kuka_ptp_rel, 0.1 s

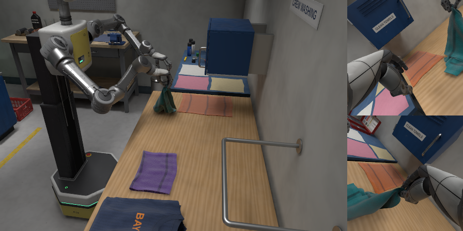R joints 49 32 -58 115 19 -70 54, 639 22 1048, 23 13 -97, 83 49 26, 1, tips 18 47 132, 24 65 136, 7 64 137, -11 55 131. L joints 15 90 -52 116 -16 -16 98, 558 400 1002, 33 -10 -94, -90 27 -34, 50, tips 13 -18 134, 25 -84 135, 7 -84 135, -12 -84 131. Torso joints 825. Base. Camera 922 -1509 1749, -13 85 -51, 99 16 1

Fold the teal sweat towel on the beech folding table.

R: PTP_REL {A1 1.12, A2 1.59, A3 0.36, A4 1.30, A5 1.64, A6 0.54, A7 -0.25}
R: GRIP(0.0)
L: PTP_REL {A1 -0.12, A2 -0.17, A3 0.06, A4 -0.12, A5 -0.14, A6 0.00, A7 -0.02}
L: GRIP(50.2)
SET_torso({t1 1.3})
